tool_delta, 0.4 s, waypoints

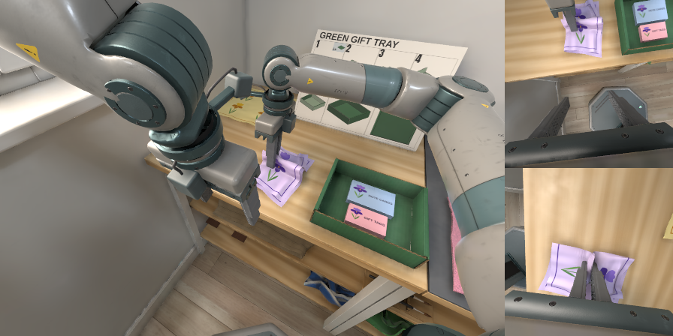R 57 421 445, 0 100 0, 50 0 86, 9. L -42 315 221, 12 97 21, 88 0 -48, 90. Base. Head -10 45. Camera 446, 0 71 71, 100 0 0

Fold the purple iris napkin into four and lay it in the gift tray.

R498500455500500502496 L500500500 B500500500
